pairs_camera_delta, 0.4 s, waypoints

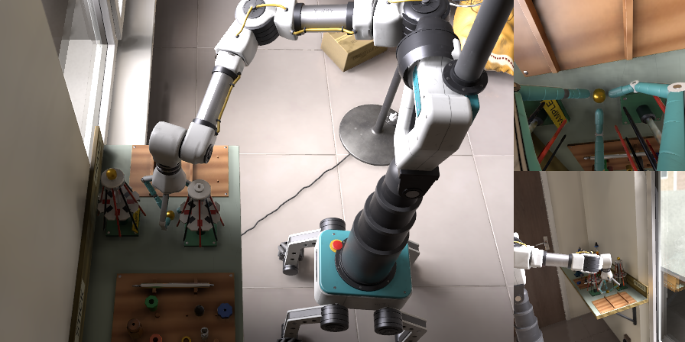R -228 126 1679, -8 67 74, 79 50 -36, 36, tips 0 -25 168, 21 12 168, -21 12 167. Base. Camera 1493, 6 -53 -84

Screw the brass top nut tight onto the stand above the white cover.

position x=-1 y=+10 z=+15 grip=-1 thumb thumb_x=+0 thumb_y=+0 thumb_z=+0 index index_x=+0 index_y=+0 index_z=+0 middle middle_x=+0 middle_y=+0 middle_z=+0 | base forward=+0 left=+0 turn_left=+0.0
